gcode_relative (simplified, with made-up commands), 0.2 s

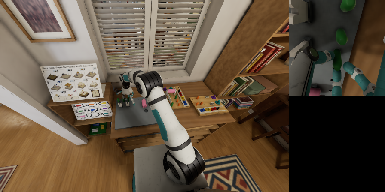R 676 261 73, 0 0 -100, 71 -70 0, 26, tips 0 -21 146, 112 -37 129, 12 17 147, -12 17 146, -113 -36 129. Base. Head -8 48. Camera 35 201 809, 65 -11 -75, -14 -99 2

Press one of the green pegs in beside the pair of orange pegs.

G91 G1 X0.3 Y0.6 Z-0.7 A0.0 B0.0 C0.0 S26.0
